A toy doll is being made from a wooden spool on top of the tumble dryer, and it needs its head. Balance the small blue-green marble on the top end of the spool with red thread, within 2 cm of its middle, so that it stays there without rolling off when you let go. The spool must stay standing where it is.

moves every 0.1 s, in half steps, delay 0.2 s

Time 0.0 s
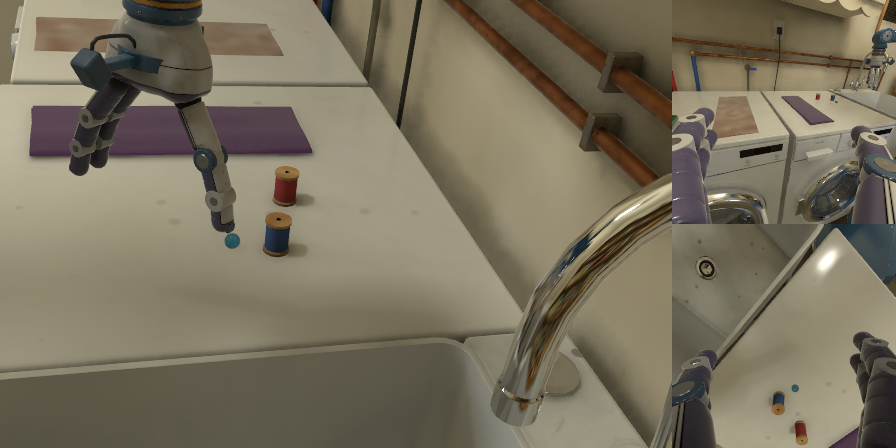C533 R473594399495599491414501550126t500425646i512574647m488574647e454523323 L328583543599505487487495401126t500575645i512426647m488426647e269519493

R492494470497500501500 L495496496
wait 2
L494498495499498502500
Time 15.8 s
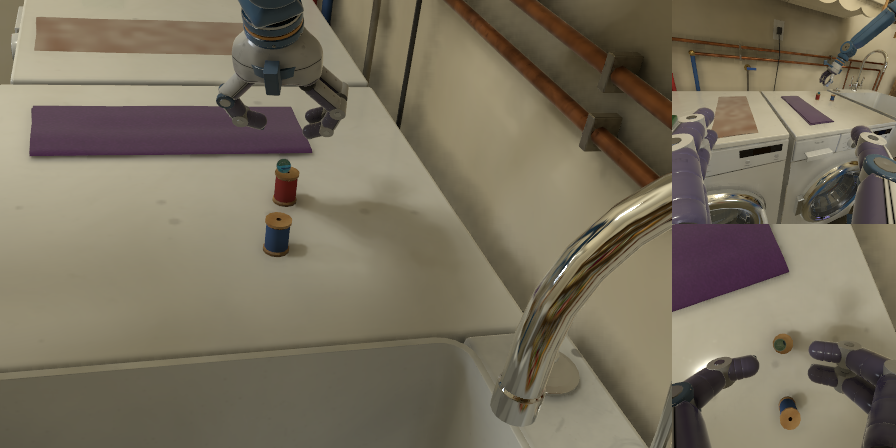C533 R500601457514591539599489492042t500470629i512529631m488529631e449492385 L327584544599506488488495401126t500575645i512426647m488426647e269519493

R499486484
hold
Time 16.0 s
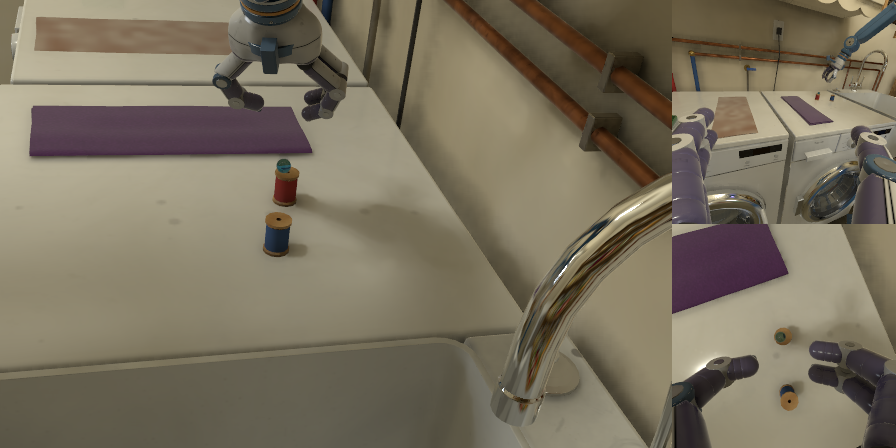C533 R500597455513591539599489491042t500469629i512529631m488529631e449489382 L327583544599506488488495401126t500575645i512426647m488426647e269519493

hold
hold
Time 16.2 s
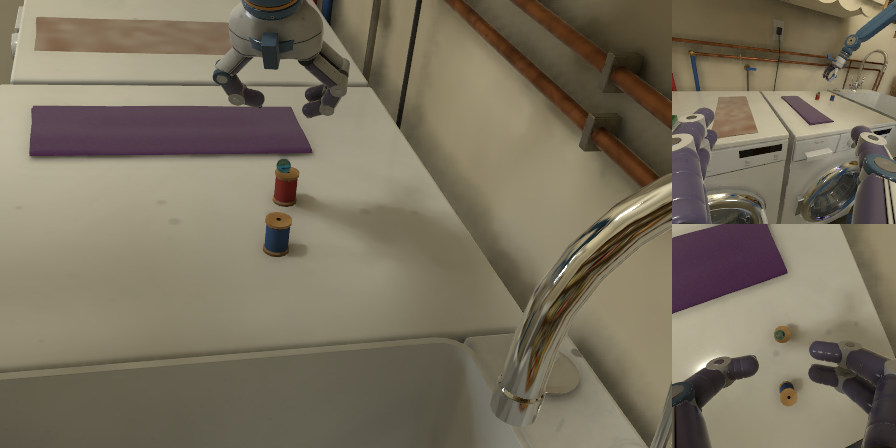C533 R500597455513591538599489491042t500469629i512529631m488529631e449489382 L328584544599506488488495401126t500575645i512426647m488426647e269519493

hold
hold
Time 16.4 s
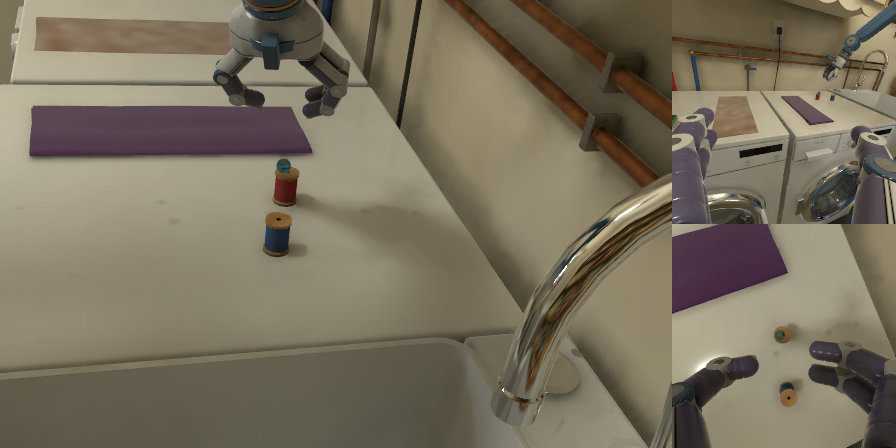C533 R500597455513591538599489492042t500469629i512529631m488529631e449489382 L328584544599506488488495401126t500575645i512426647m488426647e269519493

hold
hold
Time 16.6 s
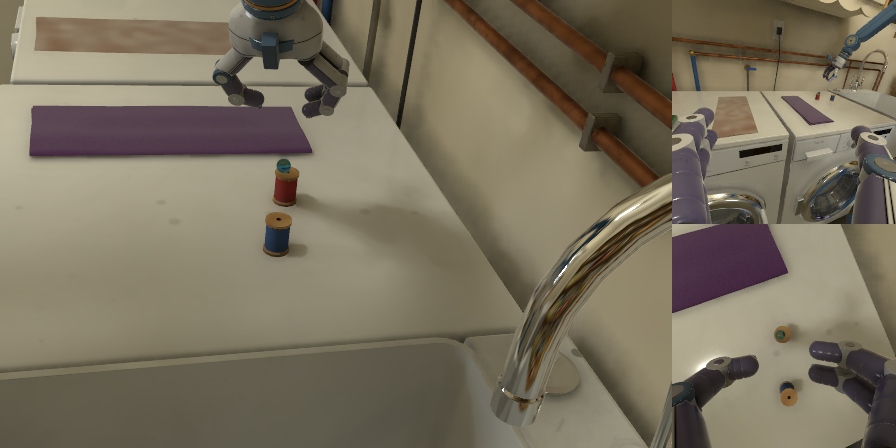C533 R500597455513591538599489492042t500469629i512529631m488529631e449489382 L327584544599506488488495401126t500575645i512426647m488426647e269519493

hold
hold
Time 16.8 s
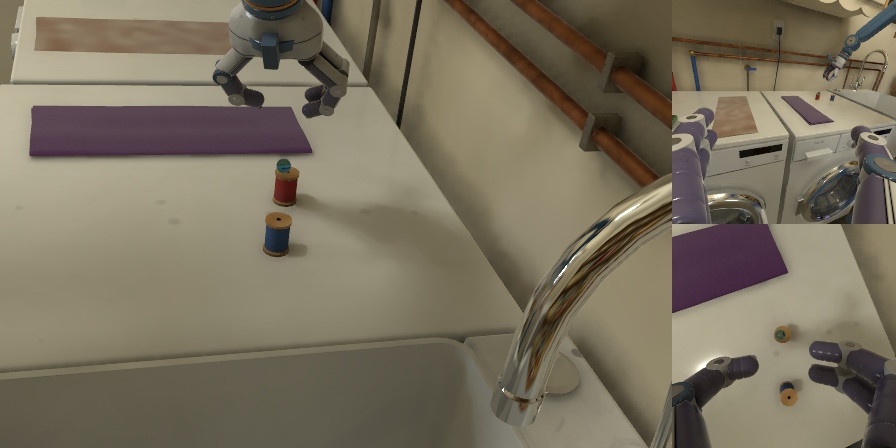C533 R500597455513592538599489492042t500469629i512529631m488529631e449489382 L328584544599506488488495401126t500575645i512426647m488426647e269519493

hold
hold
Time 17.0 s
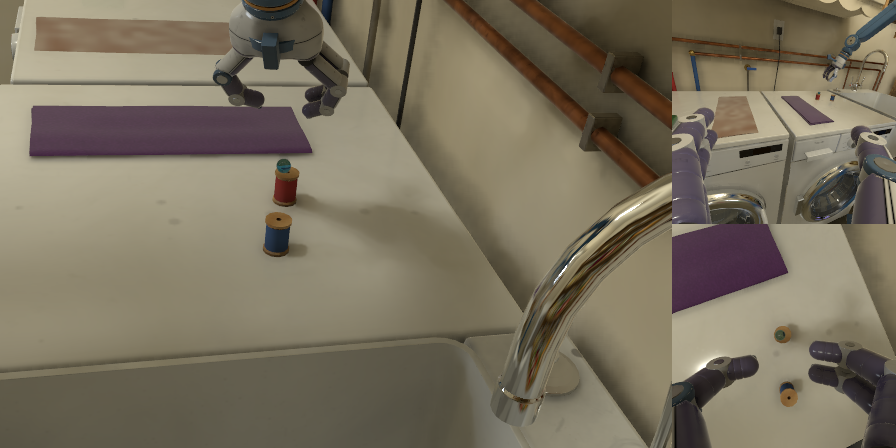C533 R500597455513592538599489492042t500469629i512529631m488529631e449489382 L328584544599506488488495401126t500575645i512426647m488426647e269519493

hold
hold
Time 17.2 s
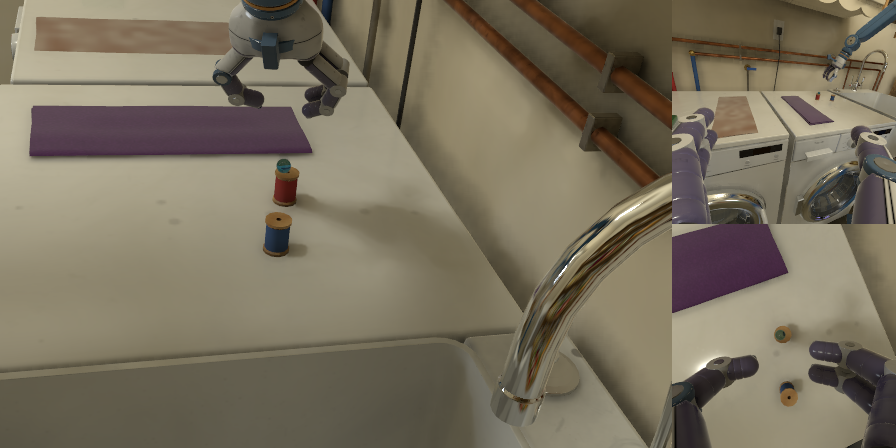C533 R500597455513591538599489492042t500469629i512529631m488529631e449489382 L328584544599506488488495401126t500575645i512426647m488426647e269519493

hold
hold
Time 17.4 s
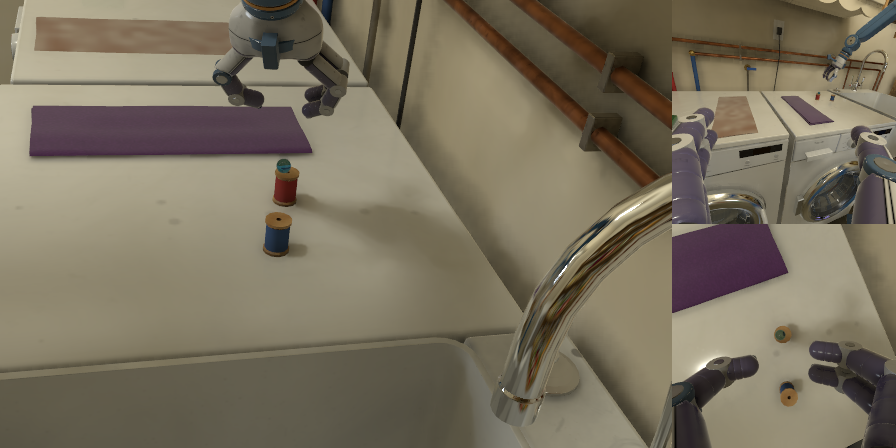C533 R500597455513591538599489492042t500469629i512529631m488529631e449489382 L328584544599506488488495401126t500575645i512426647m488426647e269519493

done
